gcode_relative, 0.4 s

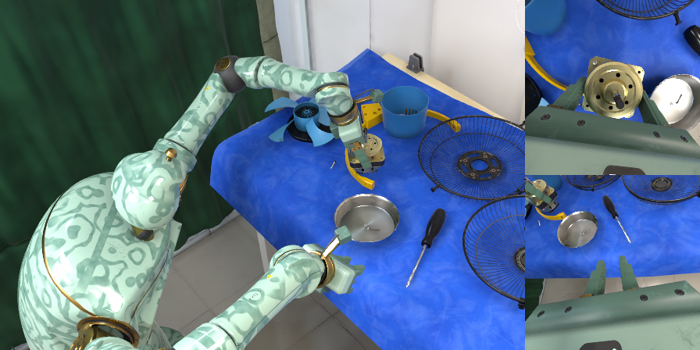R 670 -7 147, 43 60 -68, 82 -58 0, 24. L 677 383 97, 32 6 -94, 15 -99 -1, 84. Camera 741 -851 1253, -18 69 -70, 98 14 -12

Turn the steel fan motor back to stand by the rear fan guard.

T2 G91 G1 X18.9 Y8.5 Z-0.9 A0.0 B-0.3 C-16.0 S73.4
